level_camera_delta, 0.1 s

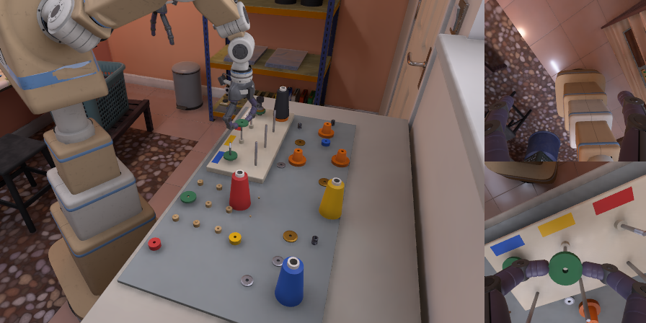R -2 529 885, 0 100 -1, 70 0 71, 33, tips 0 -25 129, 0 25 130. L -324 423 1403, 0 100 0, 64 0 -76, 126, tips 0 75 146, 0 -74 147. Base. Camera 1480, 0 60 80, 100 0 0

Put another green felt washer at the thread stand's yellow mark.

R500502501500500500496t500501499i500498499 L500500500500500500500 B500500500
